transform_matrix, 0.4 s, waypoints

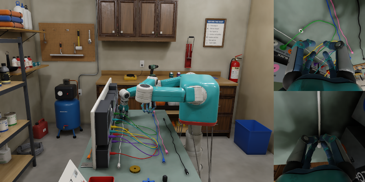R 577 -22 15, 10 -19 -98, 84 -51 19, 10, tips 0 -9 122, 9 0 122, 0 15 123, -15 0 123. L 343 160 149, 8 18 -98, -92 -36 -14, 32, tips 0 22 123, 23 0 123, 0 -23 123, -23 0 123. Base. Camera 137 1499 626, 20 -95 -24, -98 -21 2
right matrix: 0.530 0.842 0.102 0.577 0.841 -0.507 -0.190 -0.022 -0.108 0.187 -0.976 0.015; gripper: 0.010; thumb: 0.000 -0.009 0.122; index: 0.009 0.000 0.122; middle: 0.000 0.015 0.123; ring: -0.015 0.000 0.123
left matrix: 0.381 -0.921 0.080 0.343 -0.914 -0.363 0.181 0.160 -0.138 -0.142 -0.980 0.149; gripper: 0.032; thumb: 0.000 0.022 0.123; index: 0.023 0.000 0.123; middle: 0.000 -0.023 0.123; ring: -0.023 0.000 0.123
base: 0.000 0.000 0.000

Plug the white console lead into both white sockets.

right matrix: 0.534 0.833 0.147 0.579 0.841 -0.504 -0.198 -0.054 -0.091 0.229 -0.969 0.048; gripper: 0.000; thumb: 0.000 0.002 0.116; index: -0.008 0.000 0.111; middle: 0.000 -0.004 0.113; ring: 0.005 0.000 0.112
left matrix: 0.381 -0.921 0.080 0.343 -0.914 -0.363 0.181 0.160 -0.138 -0.142 -0.980 0.150
